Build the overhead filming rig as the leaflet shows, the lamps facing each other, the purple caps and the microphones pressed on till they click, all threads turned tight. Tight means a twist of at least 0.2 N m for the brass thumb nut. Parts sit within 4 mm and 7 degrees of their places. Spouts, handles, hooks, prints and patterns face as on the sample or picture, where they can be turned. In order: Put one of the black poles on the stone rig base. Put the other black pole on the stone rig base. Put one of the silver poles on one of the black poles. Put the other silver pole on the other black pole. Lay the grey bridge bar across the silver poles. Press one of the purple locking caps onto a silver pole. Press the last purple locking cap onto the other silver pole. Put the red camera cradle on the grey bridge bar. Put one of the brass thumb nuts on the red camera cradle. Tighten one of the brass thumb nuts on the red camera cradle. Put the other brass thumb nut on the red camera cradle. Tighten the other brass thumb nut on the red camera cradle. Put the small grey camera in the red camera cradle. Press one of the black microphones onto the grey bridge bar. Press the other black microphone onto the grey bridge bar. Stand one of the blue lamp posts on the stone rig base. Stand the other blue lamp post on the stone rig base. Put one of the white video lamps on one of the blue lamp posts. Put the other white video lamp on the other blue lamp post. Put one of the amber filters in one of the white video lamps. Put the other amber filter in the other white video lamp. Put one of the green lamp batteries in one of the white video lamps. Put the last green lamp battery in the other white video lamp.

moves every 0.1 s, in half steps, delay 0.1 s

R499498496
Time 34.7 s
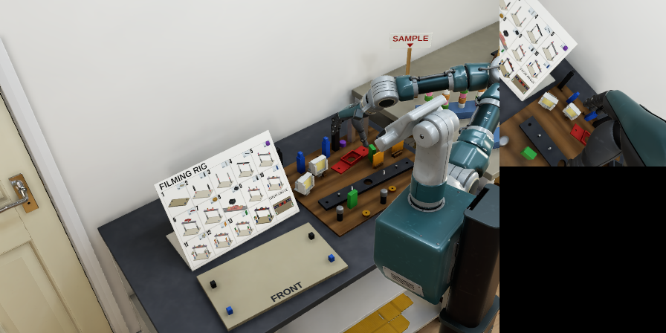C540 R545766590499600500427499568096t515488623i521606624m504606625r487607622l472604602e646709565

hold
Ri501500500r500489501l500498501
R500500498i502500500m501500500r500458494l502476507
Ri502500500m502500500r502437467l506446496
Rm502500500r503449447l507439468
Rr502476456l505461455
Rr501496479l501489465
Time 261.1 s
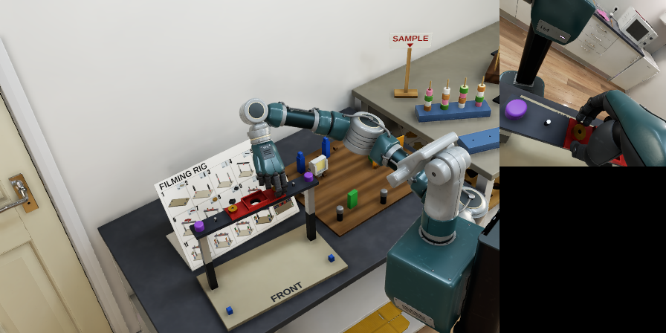C540 R487762535499600500529500404031t515524624i524570625m506570625r490541566l478539560e551741559

hold
hold
R499502496t500502500i500499500m500497500
Rt500504500i500497500m500495500
R499502496500508500500
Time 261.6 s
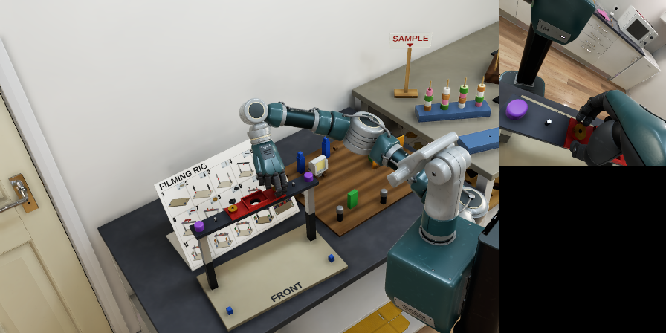C540 R487762535499600500528501404030t515524624i524570625m506570625r490541566l478539560e551741558

R499500496500518500500t500503500i500496500m500495500
R501500498500540500500t500503500i500496500e535498525
R502500500502564500500
R504500499502590500500t501502500i499500500m500499499
R503500497500608502500t502508498i499498499m500496498r500500497l500501498e596492551
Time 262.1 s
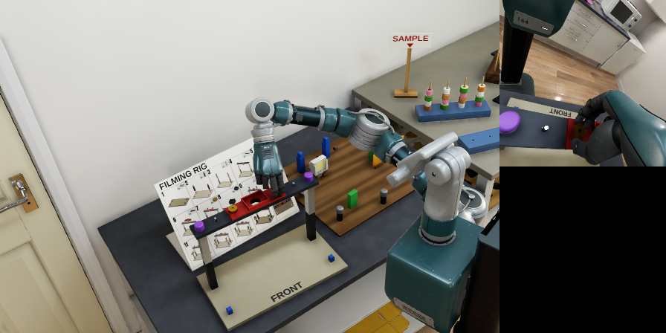C540 R486762535500600501503501400020t514529624i524565625m506564625r490541566l478539560e557740563

R503498497500618502500t503514496i499495499m500492497l501500497
R503498497500620502500t502515496i500494499r500500497l501501497
R501498496500618502500i500494499m499490497r500500497l501501497e586452515
R501498494499614502500t501514496i499494498m499489496r500500497e571428495
R501498494500610502500i499494498r500500497l500500498
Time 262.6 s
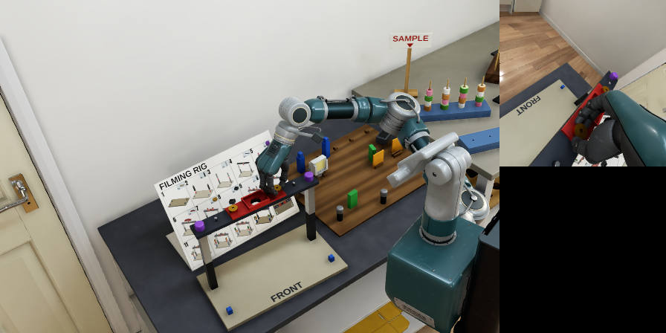C540 R487762535501600501419501441018t515531624i524563625m507564625r490541563l479540556e580734572

R501498496500608502500r500500497l500500498e529416466
R501498496500606502500l500500498
R501498496500606502500r500501497l500501498e487416444
R499498496502610500500
R499498496502616500500
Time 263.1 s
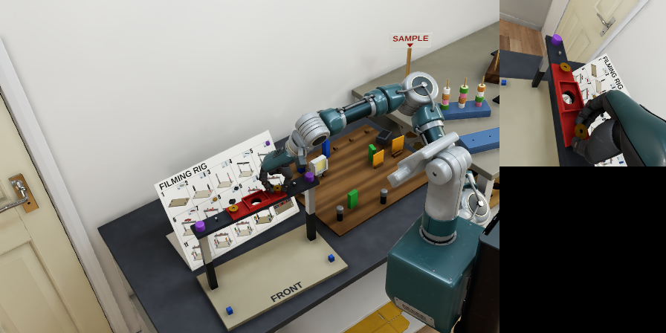C540 R487762534500600499404500529017t515531624i523562625m506564625r490541559l479540553e586714563

R499498496502618500500r500501498l500501499e431438416
R500498498502620500500
R500496498502620500500e415466411
R500496498502620500500
R499496496500618500500e414502426
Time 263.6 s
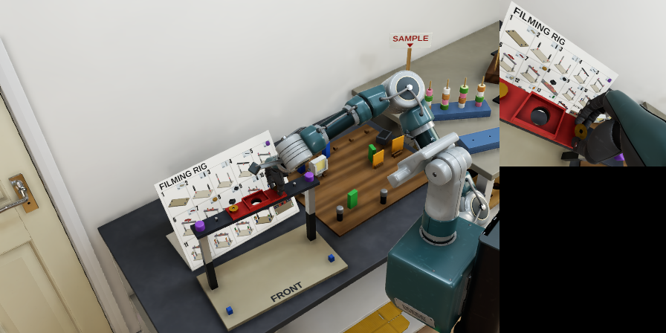C540 R487762534499600499474501597017t515531624i523562625m506563625r490542556l478542551e569700543

R499498496500618500500
R499496496500610500500e423548477
R500498498500592500500
R502498500500566500500t500507498i500498499m500495498
R504494499502534500500t500501500i500499500m500499500
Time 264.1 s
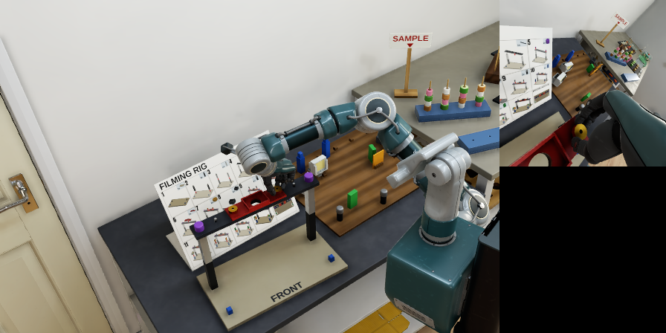C540 R486763534498600499564501577017t515531624i523562625m506564625r490542556l478542551e551706532

R503494497502506500500t500499500i500501500m500501500
R501496498500488500500t500499500i500502500m500502500
R501498498500468500500t500499500i500503500e511504520
R501500498500444500500t500498500i500503500m500503500e527486518
R501500498500420500500t500495500i500505501m500505500r500498502l500499501e546472520
